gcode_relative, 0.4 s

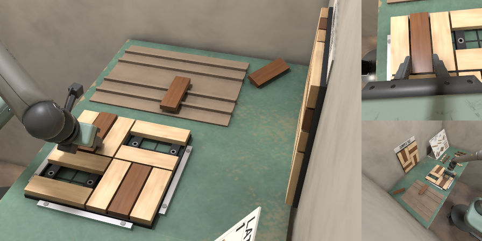R 502 -66 42, 0 62 -78, 100 0 0, 45. Camera 954 -769 765, -23 74 -64, 96 29 -1

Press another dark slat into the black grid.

G91 G1 X-0.4 Y0.4 Z2.0 A-0.4 B0.1 C0.1 S56.9
